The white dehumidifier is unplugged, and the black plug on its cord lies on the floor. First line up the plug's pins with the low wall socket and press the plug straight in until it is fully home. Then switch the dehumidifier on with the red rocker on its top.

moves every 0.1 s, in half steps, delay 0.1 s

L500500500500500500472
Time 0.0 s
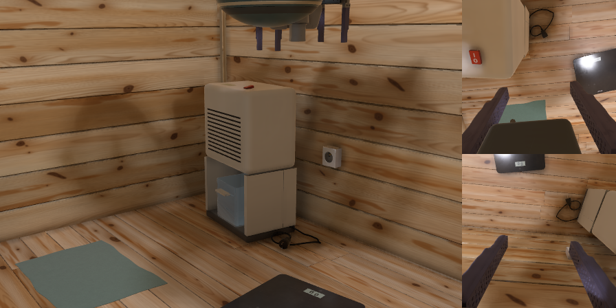C515 R573520647500600500439500579080e600467598 L528528686500600500561500421080e473475690

R502504500 L504514499500502500500
R506512501500502502500 L511536498500508500500
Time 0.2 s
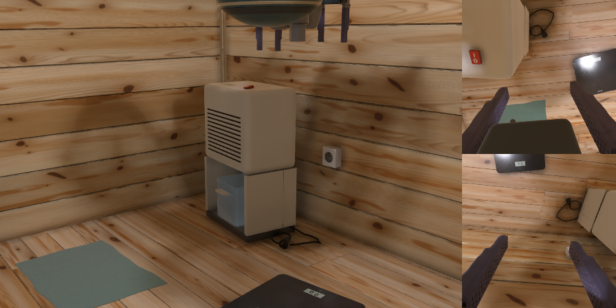C515 R573520647500600500439500579080e600467598 L529528686500600500561500421080e473475690

R510522500501504504500 L519560497502522498500
R512528500505506509500 L528576501507542497500
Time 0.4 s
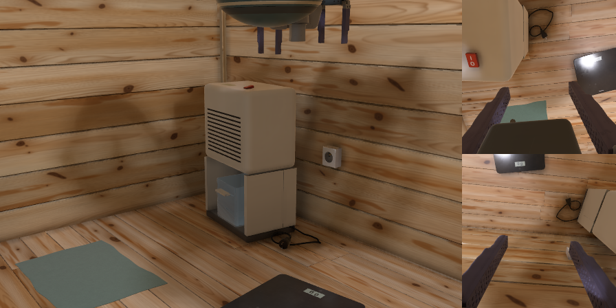C515 R574522647499600500440499580080e601468598 L530534686500600500556500417068e475477690

R510530502506508513500 L532580501509558497500
R510528502507510517500 L532574503511570498500
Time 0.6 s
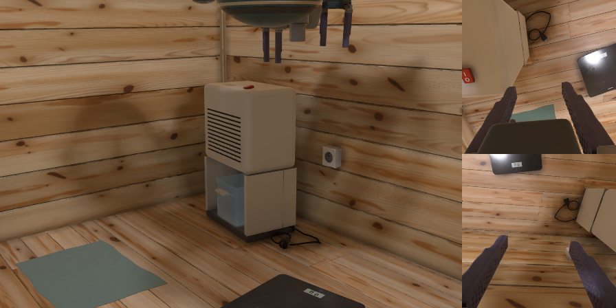C515 R575525647495600503442495581080e603471596 L533542686501600503541502409052e477481691

R508524503507512519500 L528566504512576498500
R506522503507512519500 L525560506512578498500
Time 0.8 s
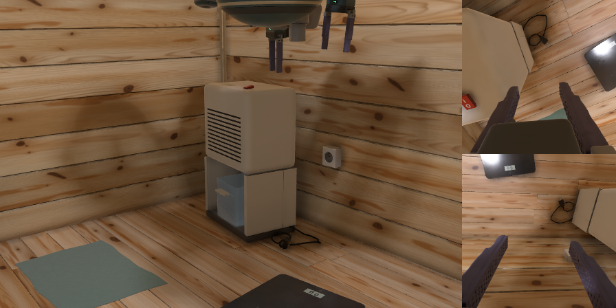C515 R576528647489599505446490583080e605474593 L536548686503600506517505402052e479484691

R504520503505510519500 L524556504512580500500
R506520503505510519500 L522554502514580502500
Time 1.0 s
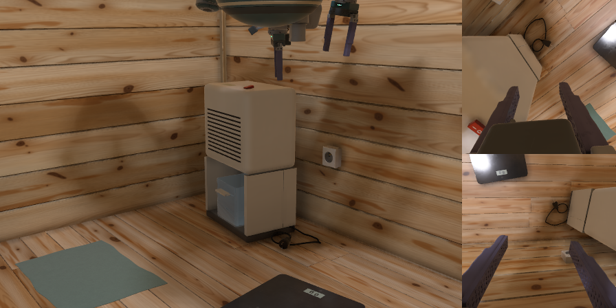C515 R577530647483598507449485585080e606476591 L538554687505600509491509401052e481486691

R506518503505512519500 L518554499515580505500
R506518503505512519500 L516554499515578505500
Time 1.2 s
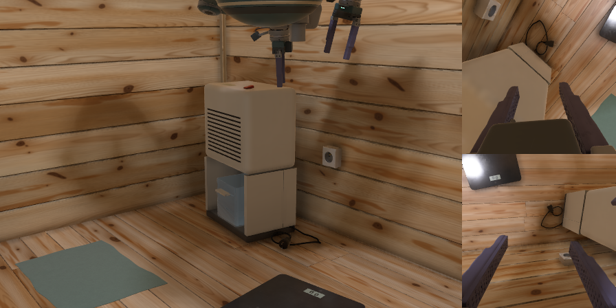C515 R577531648477597510454480586080e608478589 L540559687506599512466513407052e483489691

R504518501505512519500 L517556497515578506500
R504516501505510519500 L515556494515578506500
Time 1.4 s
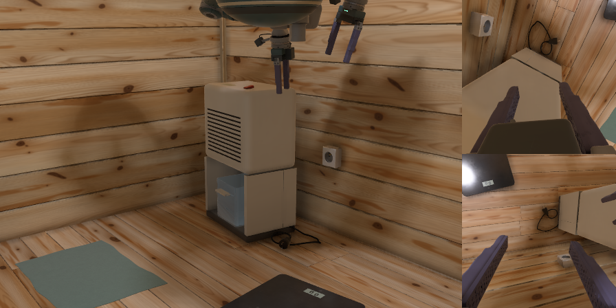C515 R578533648471595512458476588080e609481587 L542564687508599515443517420052e485492690

R504516503505510519500 L515558494517576507500
R506516503505510519500 L513560492519576509500e523522496
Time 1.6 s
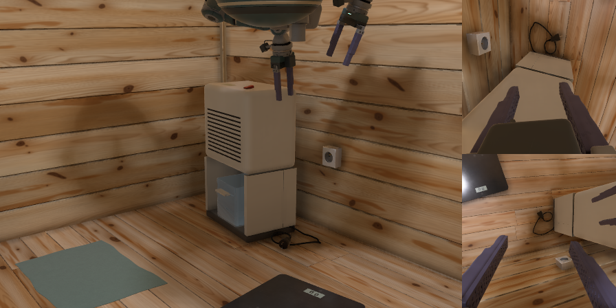C515 R578535648466593515463472589080e609483584 L543570686510598518424519438052e486494689

R506518503503510521500 L512562490518576511500
R506518501503510521500 L512566488518578511500
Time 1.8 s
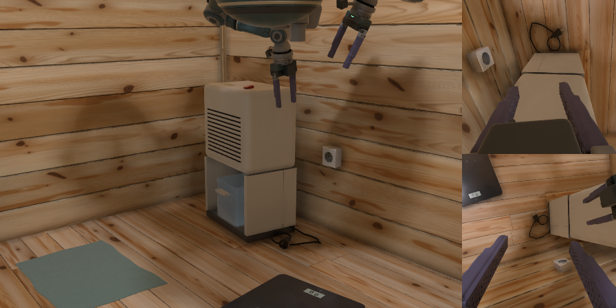C515 R579536648460590517468469589080e610486583 L544576685511597522410519461052e489496689

R506518501503510521500 L511570484518574513500
R506518501503510521500 L511576482520574515500
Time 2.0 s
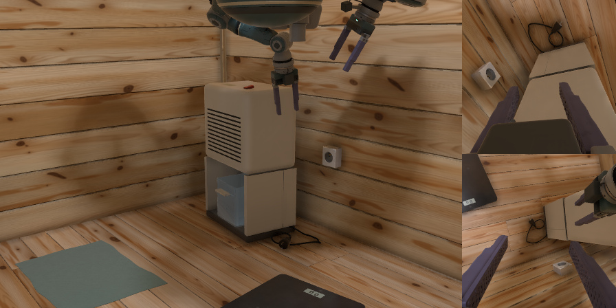C515 R579538648456588519472467590080e610487582 L545581684513596524404518479052e490498688

R508522503503510521500 L512586478522576516500
R510526502501510520500 L514598474522576516500
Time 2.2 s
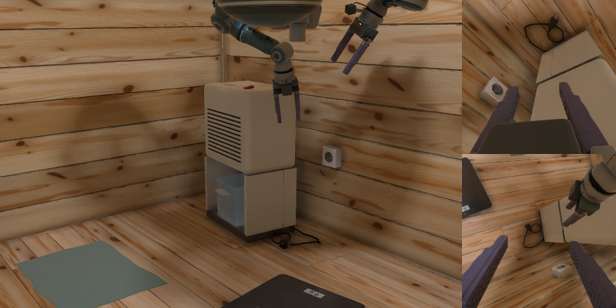C515 R580540648449583522479463591080e610490580 L547591682514595528401512511052e496504686

R510526502501508516500 L514602474518564515500
R512526502502506512500 L514596476514548512500
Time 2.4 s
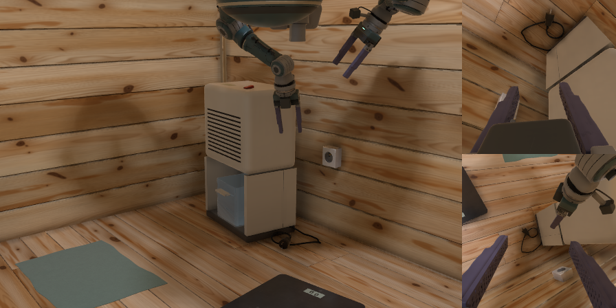C515 R581543649445580523484462591080e609493579 L548601679516594531406505534052e501509682

R510522502501504508500 L511576482509530508500
R508516501 L510556487
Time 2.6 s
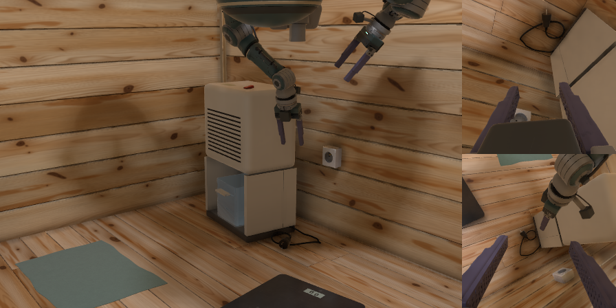C515 R582544649443578524486461591080e609494579 L549607678516593532410501543052e503512679

R504510501 L505534495502506500500
hold
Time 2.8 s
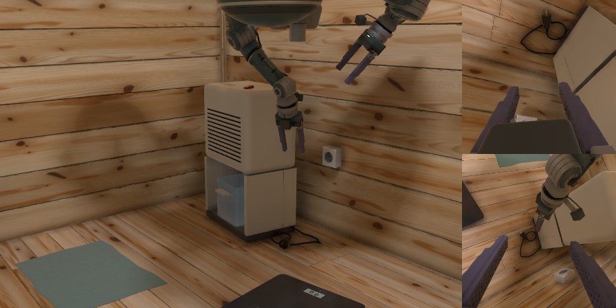C515 R582546649442578525487461591080e608495579 L550612677517593532411500546052e506515676

L500504500500500500500
hold
